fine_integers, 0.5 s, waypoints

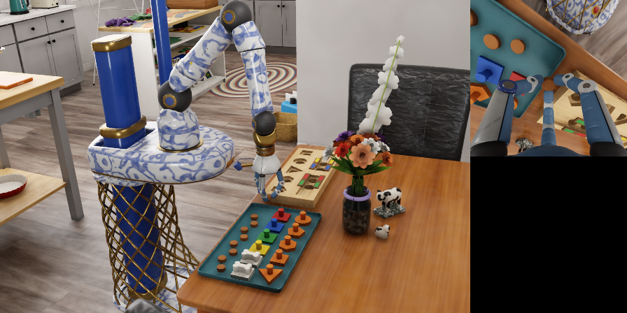R 383 -26 790, 0 1 -100, -3 100 1, 20, tips 0 -18 146, 16 9 146, -16 9 146. Base. Camera 943 -1433 1604, -39 83 -41, 91 40 -6
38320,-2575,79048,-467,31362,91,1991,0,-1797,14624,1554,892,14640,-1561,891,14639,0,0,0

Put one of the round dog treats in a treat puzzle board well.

38898,5877,79215,4670,31096,87,515,0,-1558,14530,1313,745,14563,-1320,744,14563,7,-10,-3
